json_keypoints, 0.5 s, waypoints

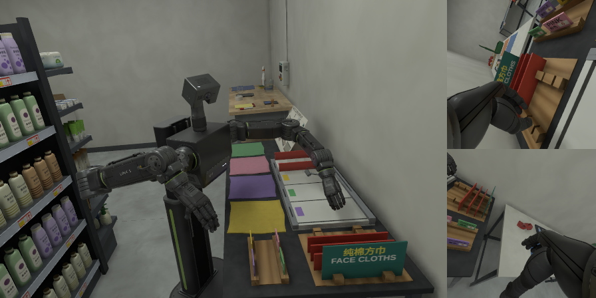R 357 -439 318, 0 0 -100, 100 0 0, 81, tips 13 -10 103, 18 89 104, 3 90 105, -11 90 102, -24 88 86. L 619 82 116, 36 9 -93, -26 97 -1, 15, tips 13 -25 105, 18 -53 105, 3 -53 105, -11 -53 102, -23 -55 92. Base. Camera 790 -941 782, -51 78 -37, 85 52 -10
{"right": {"points": [357.5, -438.2, 438.2, 307.0, -438.6, 318.2, 407.6, -438.5, 318.1], "thumb": [12.5, -10.4, 103.3], "index": [17.8, 89.0, 104.3], "middle": [3.3, 89.6, 105.3], "ring": [-10.5, 89.9, 102.2], "little": [-23.7, 87.8, 85.8]}, "left": {"points": [575.1, 71.9, 227.2, 614.0, 99.4, 115.7, 623.2, 65.5, 116.1], "thumb": [13.0, -25.4, 104.9], "index": [18.1, -53.3, 105.4], "middle": [2.9, -53.1, 105.2], "ring": [-10.5, -53.2, 101.9], "little": [-23.3, -54.9, 91.7]}, "base": [0.0, 0.0, 0.000]}

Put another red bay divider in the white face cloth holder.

{"right": {"points": [359.2, -443.1, 436.0, 308.5, -442.9, 316.1, 409.1, -442.9, 315.8]}, "left": {"points": [576.9, 68.2, 226.7, 615.5, 96.1, 115.2, 624.7, 62.2, 115.4], "thumb": [12.9, -25.5, 104.9], "index": [18.1, -53.9, 105.3], "middle": [2.9, -53.9, 105.1], "ring": [-10.5, -53.3, 101.9], "little": [-23.0, -55.0, 91.7]}, "base": [57.0, -95.3, 0.005]}
